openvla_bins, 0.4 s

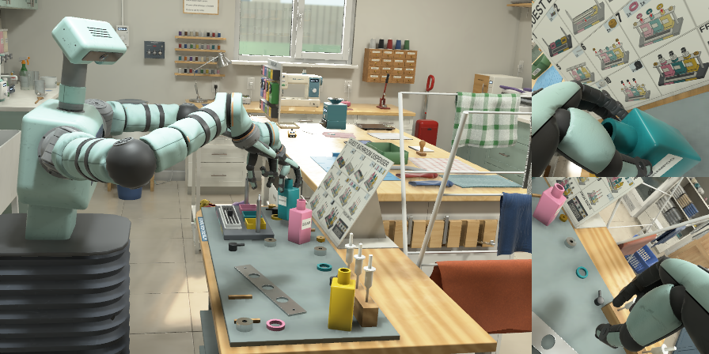R -9 15 1433, -4 97 24, 87 -8 49, 14, tips 13 21 104, 13 58 105, 5 36 62. L 75 34 1954, -4 97 24, -75 13 -64, 45, tips 13 -8 105, 20 -65 105, 6 -66 105. Base. Camera 631, 5 -97 -24

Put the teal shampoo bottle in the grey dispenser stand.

128 128 128 128 128 128 44 128 128 128 128 128 128 128 128 128 102 114 121 127 157 138 95 128 128 128 128 128 128 128 128 128 128 128 128
